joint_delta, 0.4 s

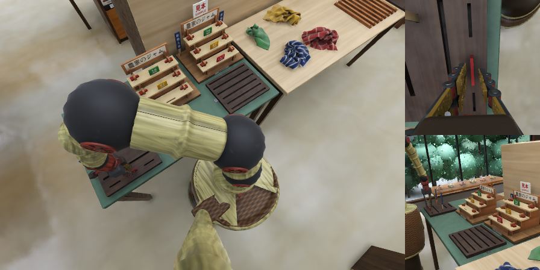R joints -51 15 42 95 1 28 141, 342 391 55, -1 0 -100, -100 0 1, 24. Torso joints 248. Base. Camera 21 165 911, 30 -21 -93, -57 -82 0

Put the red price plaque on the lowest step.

R500524513489501474499500 B500500500
